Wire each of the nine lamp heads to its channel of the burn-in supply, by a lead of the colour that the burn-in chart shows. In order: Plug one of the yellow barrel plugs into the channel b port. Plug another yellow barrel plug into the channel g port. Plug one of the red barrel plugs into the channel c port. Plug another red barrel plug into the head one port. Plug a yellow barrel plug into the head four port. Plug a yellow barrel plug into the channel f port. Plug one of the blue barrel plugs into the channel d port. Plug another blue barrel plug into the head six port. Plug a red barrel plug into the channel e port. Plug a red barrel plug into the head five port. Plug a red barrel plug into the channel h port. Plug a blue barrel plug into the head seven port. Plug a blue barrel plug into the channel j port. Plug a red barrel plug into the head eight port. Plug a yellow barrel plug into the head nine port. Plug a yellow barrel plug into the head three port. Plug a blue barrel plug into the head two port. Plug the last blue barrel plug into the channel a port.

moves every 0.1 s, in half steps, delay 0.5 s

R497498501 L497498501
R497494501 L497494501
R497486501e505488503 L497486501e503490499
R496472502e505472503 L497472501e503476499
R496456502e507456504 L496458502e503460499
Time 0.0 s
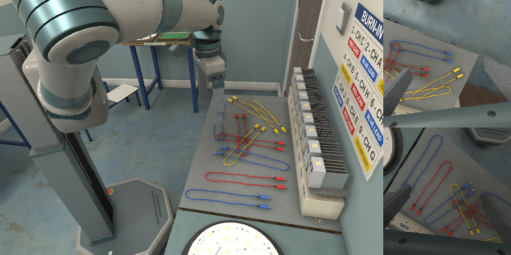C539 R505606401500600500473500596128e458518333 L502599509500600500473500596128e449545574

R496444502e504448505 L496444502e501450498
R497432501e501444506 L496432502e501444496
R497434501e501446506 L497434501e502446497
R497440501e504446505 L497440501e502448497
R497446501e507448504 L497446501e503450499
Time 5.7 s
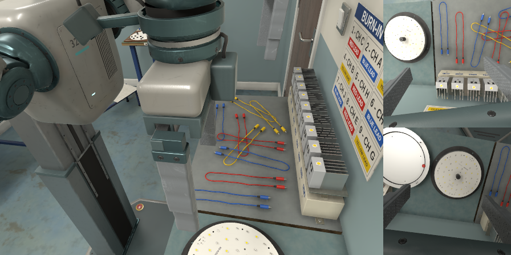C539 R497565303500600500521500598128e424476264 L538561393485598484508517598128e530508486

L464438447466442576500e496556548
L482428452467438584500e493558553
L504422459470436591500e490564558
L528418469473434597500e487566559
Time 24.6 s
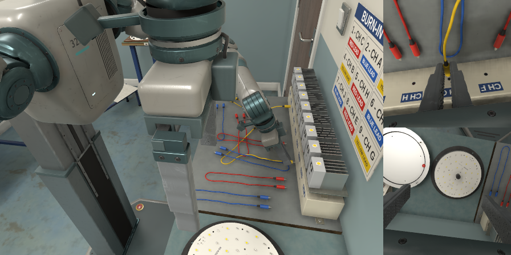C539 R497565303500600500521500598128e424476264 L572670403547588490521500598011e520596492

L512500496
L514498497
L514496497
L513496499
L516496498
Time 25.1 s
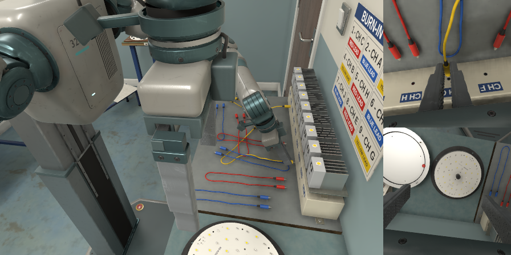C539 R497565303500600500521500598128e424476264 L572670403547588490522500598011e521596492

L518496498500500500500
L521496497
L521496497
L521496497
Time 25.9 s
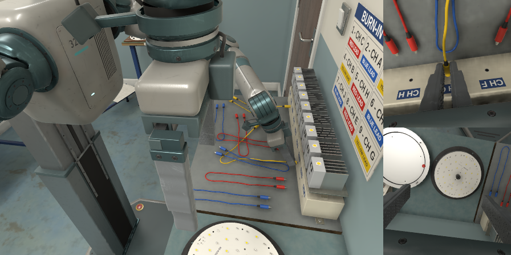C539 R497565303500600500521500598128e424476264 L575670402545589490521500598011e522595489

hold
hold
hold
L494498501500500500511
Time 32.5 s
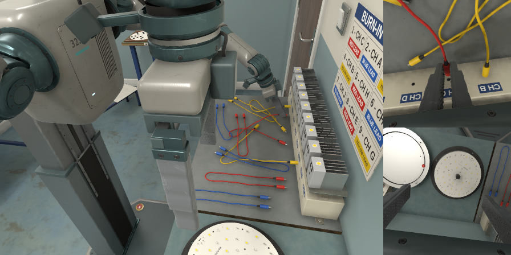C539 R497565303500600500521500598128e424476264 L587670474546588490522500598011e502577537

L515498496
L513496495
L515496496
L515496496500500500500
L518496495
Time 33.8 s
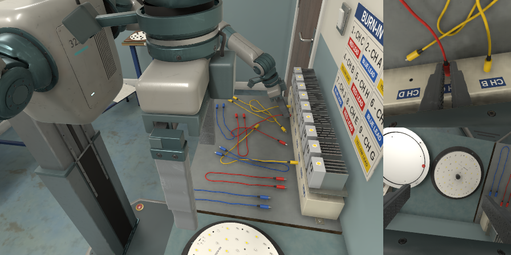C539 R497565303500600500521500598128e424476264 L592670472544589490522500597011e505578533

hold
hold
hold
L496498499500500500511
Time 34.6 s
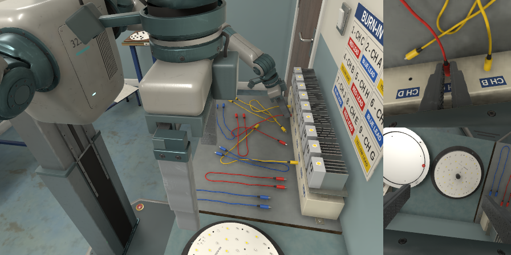C539 R498565303500600500521500598128e424476264 L592670472545589490522500597011e504578534

L490484500e502486504
L479466503
L467450492500506500500
L462444474500516500503
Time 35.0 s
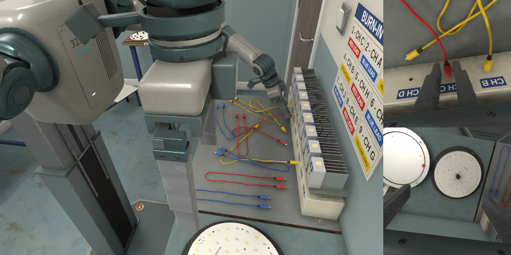C539 R497565303500600500521500598128e424476264 L592670472545589490522500597022e504578534

L459450436501532503500
L459464400502548504500
L459480371502558504500
L459498361502564504500e547504448
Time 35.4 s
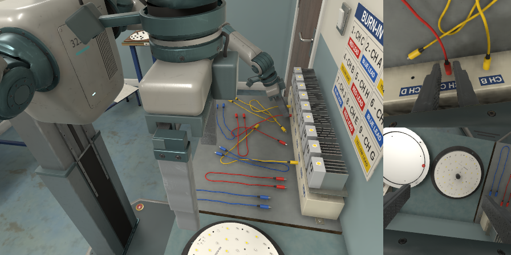C539 R498565303500600500521500598128e424476264 L590667473545589490522500597022e504576535

L463516376502560504500
L468534401502552504500
L478546437501538503500
L488548468499526502500
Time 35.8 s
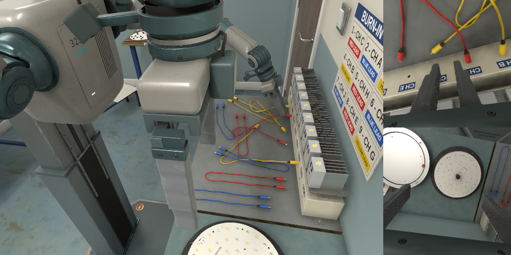C539 R497565303500600500521500598128e424476264 L583660461542589482541500591025e504573537

L493536488500514500500
hold
hold
hold
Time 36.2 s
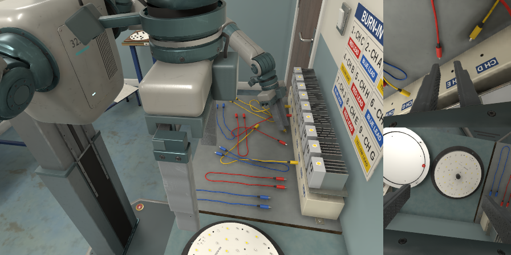C539 R497565303500600500521500598128e424476264 L577663441531590471569500572025e511574529

hold
L500514500
L503532499
L503542499501500503500
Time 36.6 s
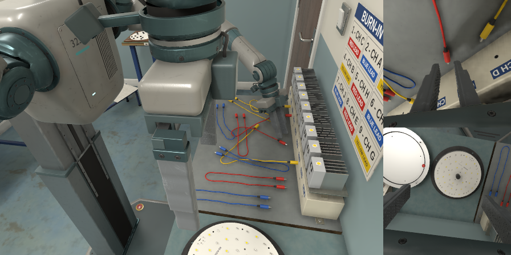C539 R497565303500600500521500598128e424476264 L576669438528591468575500566025e512577525

L501540498
L500532500
L497524501
L497514501
hold
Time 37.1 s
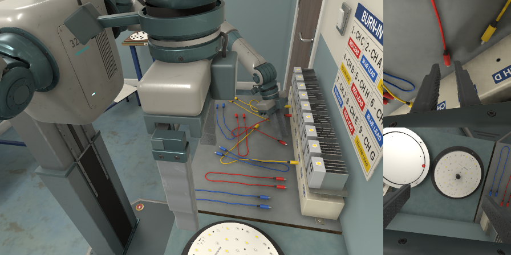C539 R497565303500600500521500598128e424476264 L577672438528591468575500566025e512578524

hold
hold
L499498502501500498475
hold
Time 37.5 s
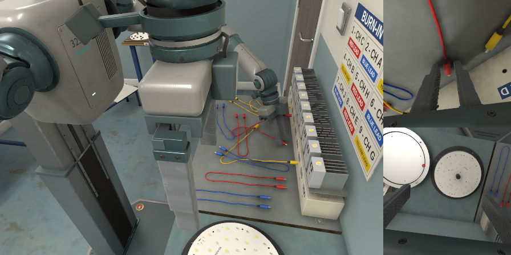C539 R497565303500600500521500598128e424476264 L577678438527591468575501566025e513582522

hold
L497498501
hold
hold
L497476501500496500500
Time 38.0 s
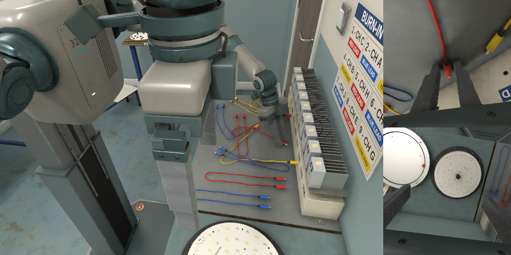C539 R497565303500600500521500598128e424476264 L577679438527591469575500566014e513582522

L499454504500492500500e502476511
L500432514500490500500e500464522
L503424528500488500500e494460530
L503416553499486502500e484452545
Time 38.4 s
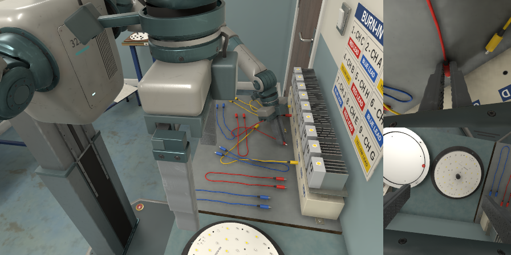C539 R497565303500600500521500598128e424476264 L577679438528591469575500566011e512582522

L507408575499484502500
L507404597499480502500
L508406609500478500500
L509418622500476500500
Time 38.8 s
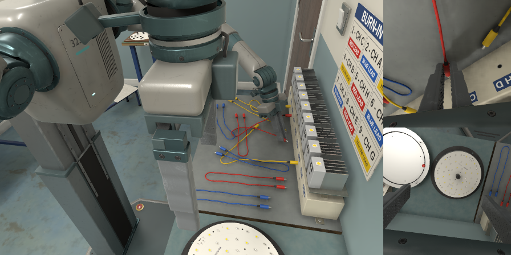C539 R497565303500600500521500598128e424476264 L577673439529591470573500569011e512579524

L511434630500474500500
L513456639500472500500
L515474643500470500500e446466551
L514484647500470500500
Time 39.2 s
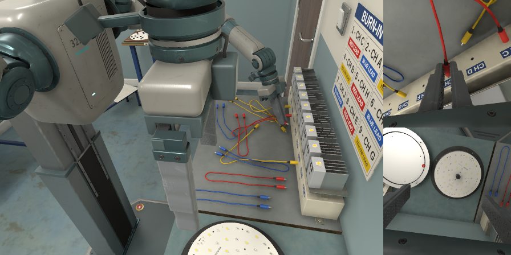C539 R497565303500600500521500598128e424476264 L578658450531591472566500575011e508570533

L514484647500470500500
L514482640502472501500
L520480627503472499500
L537486592503474499500
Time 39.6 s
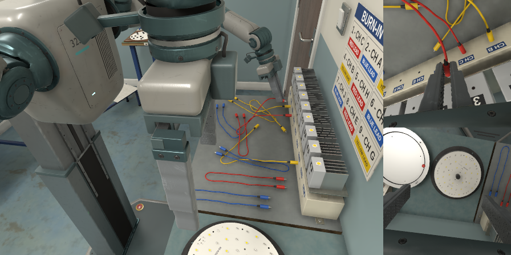C539 R497565303500600500521500598128e424476264 L580646472535591477554501584011e498563545

L554494556501478498500
L560502519500484500500
L552504501500488500500
L532502495
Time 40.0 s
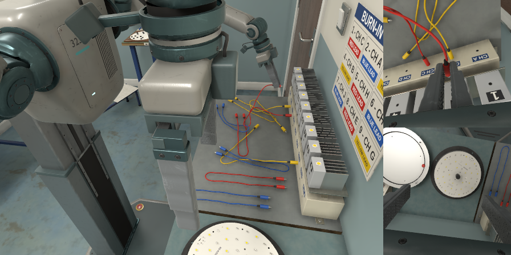C539 R497565303500600500521500598128e424476264 L583644497538591483538501592011e489558553

hold
hold
hold
hold
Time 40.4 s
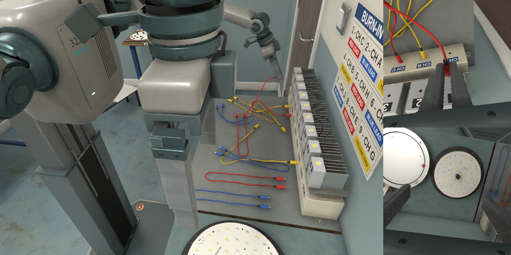C539 R497565303500600500521500598128e424476264 L591643509540591489526501597011e490558552

hold
hold
hold
L497496498
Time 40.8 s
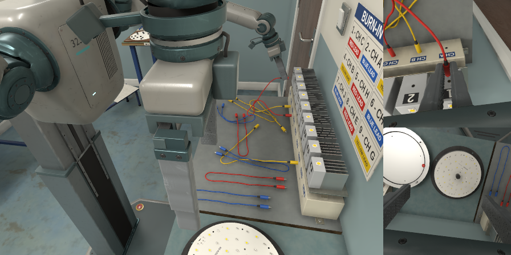C539 R497565303500600500521500598128e424476264 L596643509540591490523501597011e493559549

L497496498
hold
hold
hold
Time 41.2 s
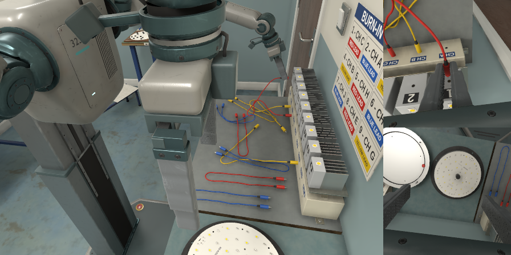C539 R497565303500600500521500598128e424476264 L596643509540591490523501597011e493559549

hold
L504496498
L511496495501498498500
L515496496
L516496494
L515496496
L513496495
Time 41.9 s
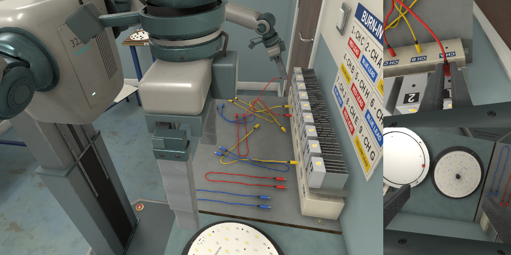C539 R497565303500600500521500598128e424476264 L595643508540591490523501597011e493559549

L515496496
L518496495
L521494495e519496486
L521494495
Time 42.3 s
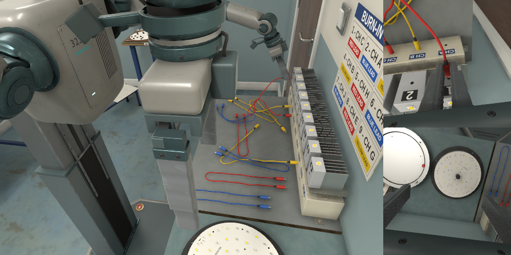C539 R497565303500600500521500598128e424476264 L598643508541591491522500598011e495560548

L521494495501500496500
L512496496
L504496498
L496498499
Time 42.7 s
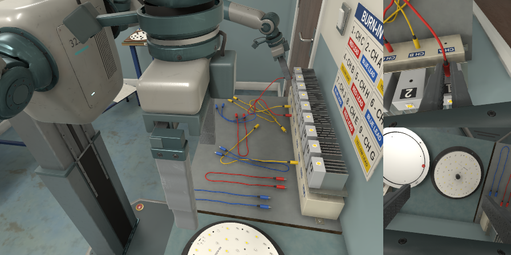C539 R497565303500600500521500598128e424476264 L599643508540591491522500598011e497560547

L493498500
hold
hold
hold
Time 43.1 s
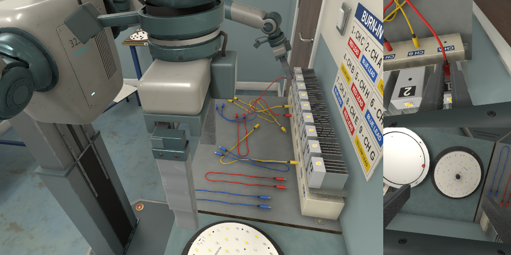C539 R497565303500600500521500598128e425476264 L600643507539592491522500598011e498559545

L497498498500500500511
hold
hold
hold
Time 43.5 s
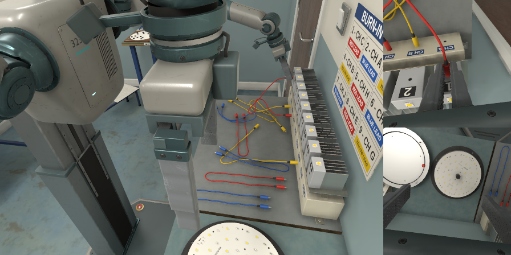C539 R498565303500600500521500598128e424476264 L600643507541591491522500598011e497559547

L490488500
L478470504500502500500
L460458502500506500500
L437460496500514500500
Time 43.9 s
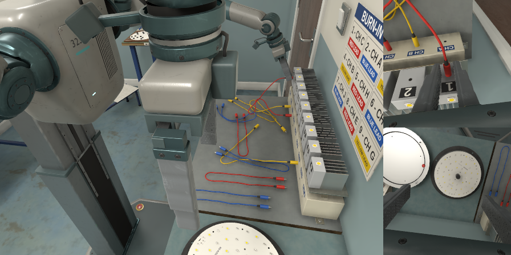C539 R497565303500600500521500598128e424476264 L600643507541591491522500598022e497559547

L414480481500526500510
L393508466500540500500
L379532447499552502500
L376548431499560502500
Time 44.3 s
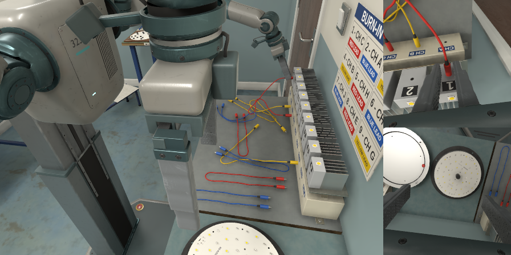C539 R498565303500600500521500598128e424476264 L598641508541591491522500597022e496559548

L393554411497562501500
L421562391497560501500
L464564379497552501500e553534464
L510562371499542502500
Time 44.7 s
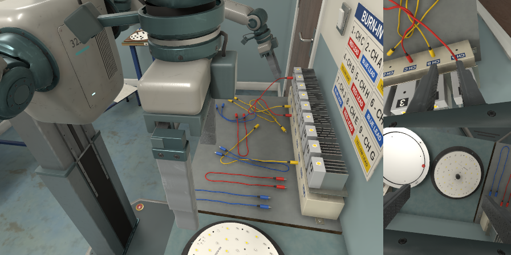C539 R497565303500600500521500598128e424476264 L583638504539591485538499592032e487555554

L551554375500530500500
L576548380500520500500
L579546397500514500500
L569548419498512499500
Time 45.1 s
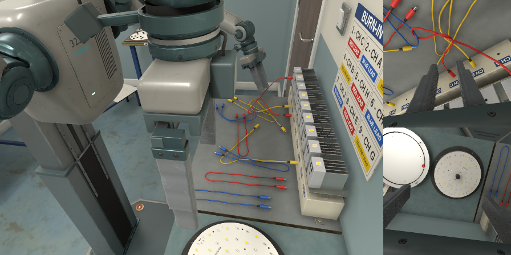C539 R497565303500600500521500598128e424476264 L567648489531591472568500573032e481557557

L549550446499512497500
L526550472499514497500
L512538489501510498500
L503522499
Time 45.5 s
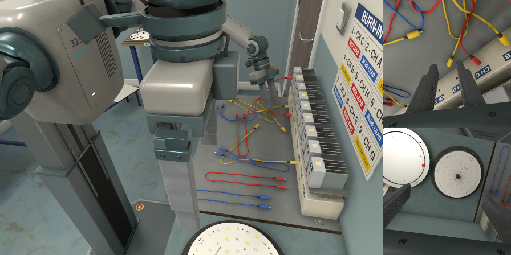C539 R498565303500600500521500598128e424476264 L576658468525591466580500560032e497565545

L500508500
hold
hold
L497498501
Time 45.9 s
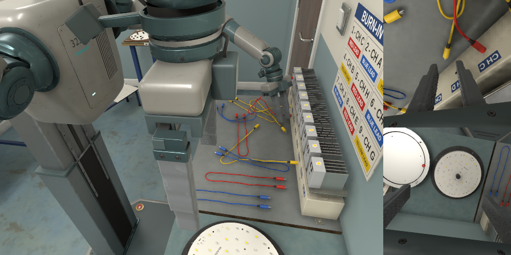C539 R497565303500600500521500598128e424476264 L584667459522590464584501554032e507573533

L497498501500502500500
hold
L499506502500498500500e507500493
L502522501502490501500
L502536501503486502500
L502542501503488502500
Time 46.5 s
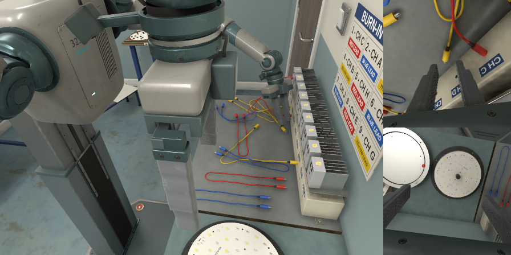C539 R497565303500600500521500598128e424476264 L584669459522591464585500553032e508574532

L499538502503492499500
L499530502
L497520501
hold
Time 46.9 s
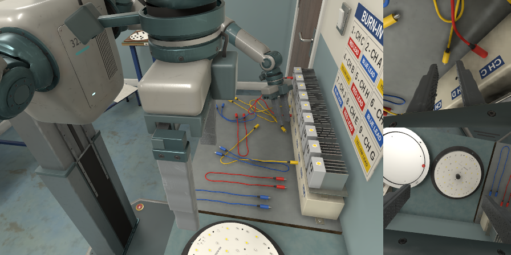C539 R497565303500600500521500598128e424476264 L584670459522591464584500554032e508574531

L497502501500500500500
hold
L500498500500500500468
hold
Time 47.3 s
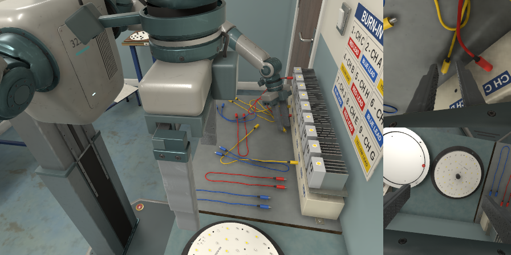C539 R497565303500600500521500598128e424476264 L585677459524591467581500558032e509577529

hold
L497498501
hold
hold
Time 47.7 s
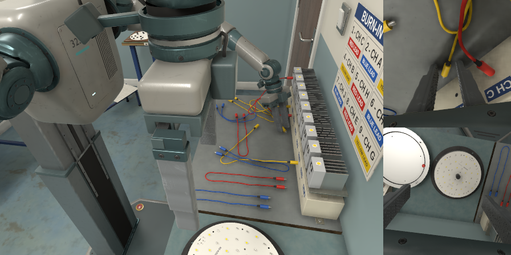C539 R497565303500600500521500598128e424476264 L585679459524591467581500558032e509578529

hold
hold
hold
hold
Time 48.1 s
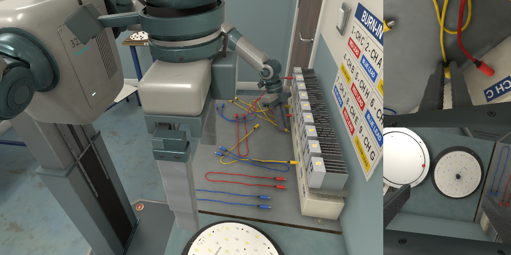C539 R497565303500600500521500598128e424476264 L585679459524591467581500558011e509578528

hold
L499476502500496500500
L499452502500488500500
L499428502500478500500
